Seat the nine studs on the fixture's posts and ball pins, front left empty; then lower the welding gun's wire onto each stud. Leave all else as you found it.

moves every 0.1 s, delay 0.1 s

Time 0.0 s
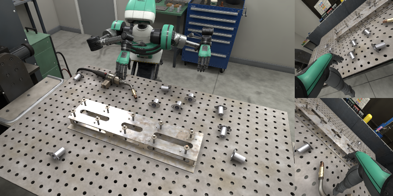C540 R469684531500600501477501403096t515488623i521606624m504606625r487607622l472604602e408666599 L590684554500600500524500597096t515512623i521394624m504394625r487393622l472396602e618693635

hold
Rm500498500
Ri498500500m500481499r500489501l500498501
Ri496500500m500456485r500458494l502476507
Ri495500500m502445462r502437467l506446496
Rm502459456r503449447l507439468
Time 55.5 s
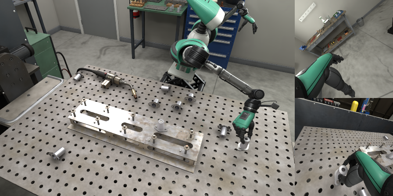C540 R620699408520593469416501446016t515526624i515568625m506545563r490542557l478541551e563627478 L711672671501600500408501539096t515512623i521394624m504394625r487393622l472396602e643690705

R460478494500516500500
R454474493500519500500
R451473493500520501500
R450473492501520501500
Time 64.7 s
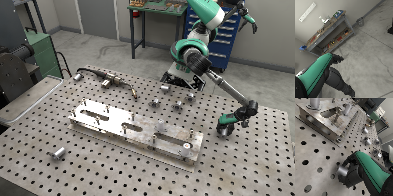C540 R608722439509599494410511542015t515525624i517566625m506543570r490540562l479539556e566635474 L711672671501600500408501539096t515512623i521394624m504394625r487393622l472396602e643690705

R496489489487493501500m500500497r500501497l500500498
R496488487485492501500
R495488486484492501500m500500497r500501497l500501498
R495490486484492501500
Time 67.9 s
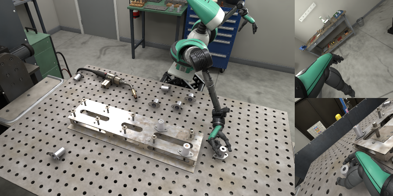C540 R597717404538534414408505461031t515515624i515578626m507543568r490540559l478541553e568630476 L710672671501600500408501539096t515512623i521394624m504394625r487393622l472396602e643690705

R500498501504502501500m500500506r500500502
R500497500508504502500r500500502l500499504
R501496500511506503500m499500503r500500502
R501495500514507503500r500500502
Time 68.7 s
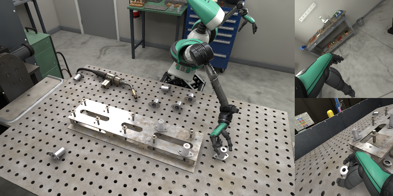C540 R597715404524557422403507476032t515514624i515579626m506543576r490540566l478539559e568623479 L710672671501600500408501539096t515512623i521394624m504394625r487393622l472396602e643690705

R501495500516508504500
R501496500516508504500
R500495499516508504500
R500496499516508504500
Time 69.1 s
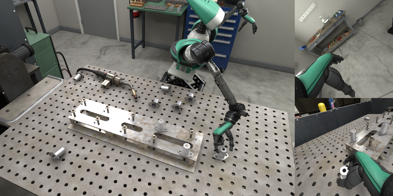C540 R597714405512575435401506488032t515514624i515579626m506543575r490540566l478539559e569622480 L710672671501600500408501539096t515512623i521394624m504394625r487393622l472396602e643690705

R500496499515507504500
R500496499515507503500
R500497499513507503500
R500497499511505502500
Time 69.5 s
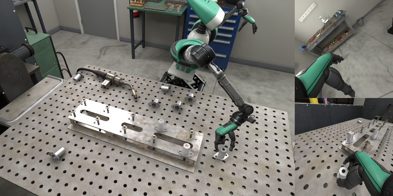C540 R597713405502588452400503500032t515514624i515579626m506543575r490540566l478539559e571626478 L710672671501600500408501539096t515512623i521394624m504394625r487393622l472396602e643690705

R500499500506503502500
hold
R500500500500500500500
hold
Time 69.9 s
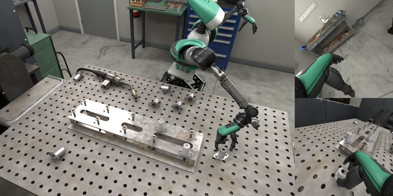C540 R597712405498592461400500505032t515514624i515579626m506543575r490540566l478539559e573628477 L710672671501600500408501539096t515512623i521394624m504394625r487393622l472396602e643690705

hold
R499501500505502500500
R500503500510503500500t500503500i500497500
R500506500512503499500t500505500i500495500
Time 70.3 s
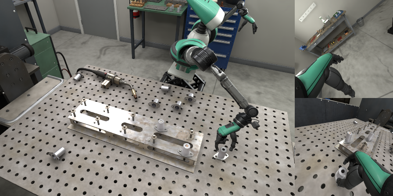C540 R597712406498593463400500506032t515514624i515579626m506543575r490540566l478539559e573629476 L710672671501600500408501539096t515512623i521394624m504394625r487393622l472396602e643690705

R500507500511503499500t500505500i500495500
R500507499507502499500t500504500i500495500
R500505499t500504500i500494500
Ri500494500
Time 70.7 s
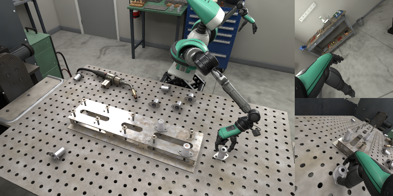C540 R597715406498597478401500510025t515519624i515575626m506543575r490540566l478539559e575634474 L710672671501600500408501539096t515512623i521394624m504394625r487393622l472396602e643690705

R500500500t500504500i500494500
Rt500504500i500494500
Rt500504500i500494500
Rt500501500i500499499
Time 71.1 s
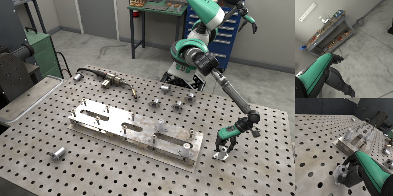C540 R597716406498597478401500510018t515523624i515569626m506543575r490540566l478539559e575634474 L710672671501600500408501539096t515512623i521394624m504394625r487393622l472396602e643690705

R501500500500500501500t501505499i501492498m500500499
Rt501512497i502486496m501500497r500500497l501500498
R501499500t501517496i502481495
R500497500i502483495m500500497r500500497l501501497
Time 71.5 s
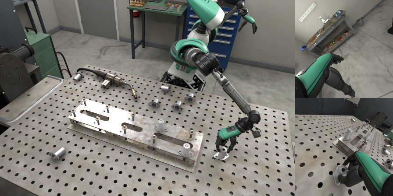C540 R597716406497597478401499510016t515524624i516567625m506543573r490540565l479539559e576635474 L710672671501600500408501539096t515512623i521394624m504394625r487393622l472396602e643690705

R500492500t501517496i502483495m500500497r500500497l501500497
R500486501m500500497l501500497
R500479501m500500497r500500497l500500498
R500473502m500500497r500500497l500500498
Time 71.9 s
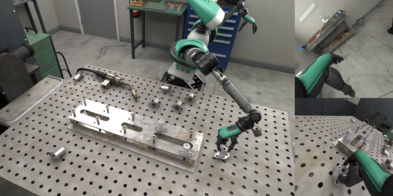C540 R597712406497597478401500510016t515524624i515566625m507543569r491540561l480539555e575632475 L710672671501600500408501539096t515512623i521394624m504394625r487393622l472396602e643690705

R499468504
R499466506m500500497r499501498l500501498
R499468506
R499474504
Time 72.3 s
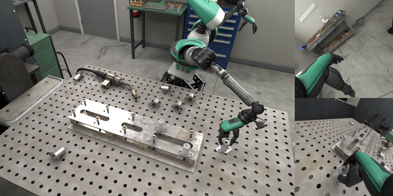C540 R597701407497597478401500510016t515524624i515566625m507543566r491540558l479539553e572628477 L710672671501600500408501539096t515512623i521394624m504394625r487393622l472396602e643690705

R499485502m500501498r500501499l500501499
R500494501
hold
Rm500501499r500501499l500501499
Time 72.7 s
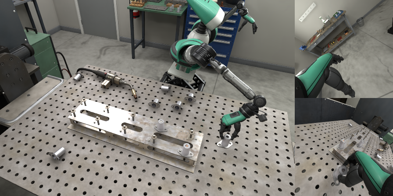C540 R597694408497597478401500510016t515524624i515566625m507544564r490541557l478541552e571625479 L710672671501600500408501539096t515512623i521394624m504394625r487393622l472396602e643690705

R498498501
R487495502500502500500
R475491503500504500500
R462486503501506501500
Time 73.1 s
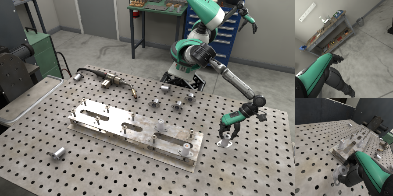C540 R595694409497597478401499511017t515524624i515566625m507545563r490542556l478542551e570624479 L711672671501600500408501539096t515512623i521394624m504394625r487393622l472396602e643690705

R455483504501507501500
R450482505501508501500
R449482506500508502500
R448482506501508502500
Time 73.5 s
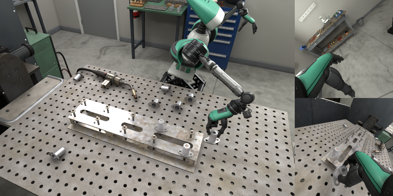C540 R578688410495598479402499520017t515524624i515566625m507545563r490542556l478542551e558621482 L710672671501600500408501539096t515512623i521394624m504394625r487393622l472396602e643690705

R448481505501509502500
R449484505501509502500
R449487505500509501500
R448492505500509500500
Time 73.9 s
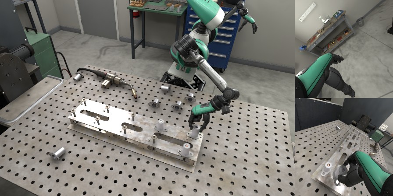C540 R556681412490598481405497532017t515524624i515566625m507545563r490542556l478542551e549617488 L710672671501600500408501539096t515512623i521394624m504394625r487393622l472396602e643690705

R447495504500510500500
R446499504500511500500
R446501504499511500500
R446502504499511500500
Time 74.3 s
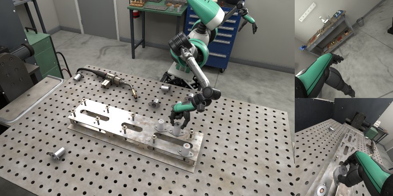C540 R534679414489598482410498545017t515524624i515566625m507545563r490542556l478542551e542616492 L710672671501600500408501539096t515512623i521394624m504394625r487393622l472396602e643690705

R449502504499510500500
R461507503500508500500
R474512503500506500500
R487515501500503500500
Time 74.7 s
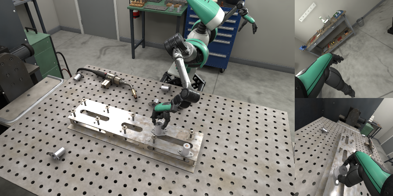C540 R514681416487598483418499557017t515524624i515566625m507545563r490542556l478542551e538619493 L710672671501600500408501539096t515512623i521394624m504394625r487393622l472396602e643690705

R496514500
R500509500
hold
hold
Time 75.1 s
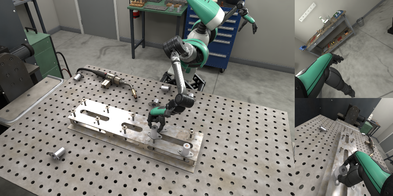C540 R511687416487598483419500559017t515524624i515566625m507545563r490542556l478542551e537621492 L710672671501600500408501539096t515512623i521394624m504394625r487393622l472396602e643690705

hold
R500500501499500500500
R499501501498501500500
R499505501
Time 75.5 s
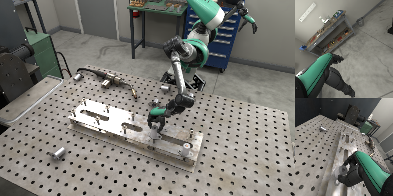C540 R511687416487598483419500559017t515524624i515566625m507545563r490542556l478542551e537621492 L710672671501600500408501539096t515512623i521394624m504394625r487393622l472396602e643690705

R500509501
R500514500
R500516500t500518495r500501500
R500517500
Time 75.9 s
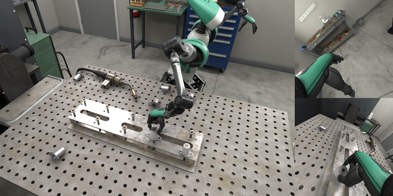C540 R510691416487597481420500560017t515524624i515566625m507545563r490542556l478542551e536622492 L710672671501600500408501539096t515512623i521394624m504394625r487393622l472396602e643690705

R500515501
R500508501
R500502500
R500499500
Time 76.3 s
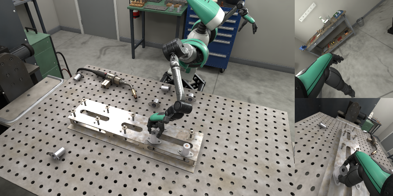C540 R510697416487597481420500560016t514524624i515566625m507545563r490543556l478542551e536623490 L710672671501600500408501539096t515512623i521394624m504394625r487393622l472396602e643690705

hold
hold
R500500500500501500500
R500501500500502499500t503517495
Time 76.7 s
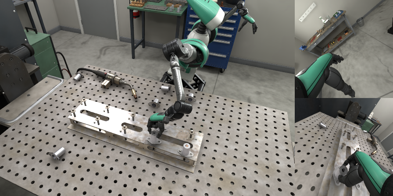C540 R510697416487597481420500560016t513524624i515566625m507545563r490543556l478542551e536624490 L710672671501600500408501539096t515512623i521394624m504394625r487393622l472396602e643690705

R500502500501502499500
R500503499501502499500
R500505499
R500507500
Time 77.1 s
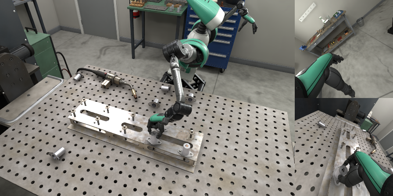C540 R510698416487598483421501562016t515524624i515566625m507545563r490543556l478542551e536625489 L710672671501600500408501539096t515512623i521394624m504394625r487393622l472396602e643690705

R500507501
R500505501
R500502500
hold
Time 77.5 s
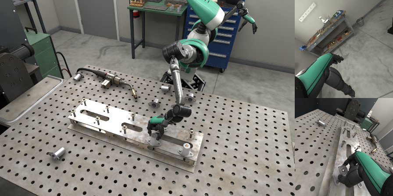C540 R510701416487598483422501562016t515524624i515566625m507545563r490543556l478542551e536626488 L710672671501600500408501539096t515512623i521394624m504394625r487393622l472396602e643690705

hold
Rt501513497i502487497
Rt501505499i501496499
R500499500t500499500i500501500
Rt500499500i500501500
R500499500t500498500i500501500
R500497500t500498500i500502500
R500491500t500494500i500507500m500499502r500499501l500499501
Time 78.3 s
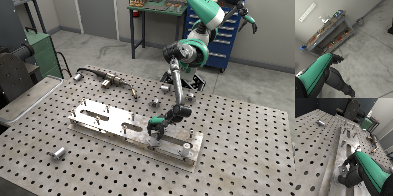C540 R510701416487598483422501562020t515522624i515569626m507545563r490543556l478542551e536626488 L710672671501600500408501539096t515512623i521394624m504394625r487393622l472396602e643690705

R500484500t500491500i500511499m500499505r500498504l500500503
R500476500t500494500m500500506l500499504
R500472500i500505500m500500506r500499507l501497504
R499473500m500500506l501498505
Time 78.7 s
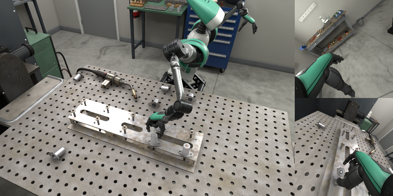C540 R511694416487598483422501562032t515514624i515579625m507544568r490541560l478541554e536624490 L710672671501600500408501539096t515512623i521394624m504394625r487393622l472396602e643690705

R500480501r500500504
R500489500m500499503r500500502
R500496500r500500502l500500502
hold
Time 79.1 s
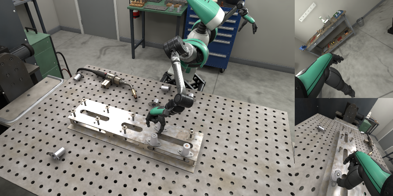C540 R510686416488598483421501562033t515514624i515580625m507544573r490540565l479539558e537621491 L710672671501600500408501539096t515512623i521394624m504394625r487393622l472396602e643690705

hold
B498500500
B492500500
B482500500
B471500500
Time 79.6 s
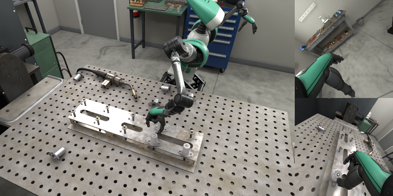C540 R510687416487598483421501562032t515514624i515580625m507543574r490541566l478539560e536621492 L710673671500600500408500539096t515512623i521394624m504394625r487393622l472396602e642690706

B462499500
B454499500
B447500500
B440500499
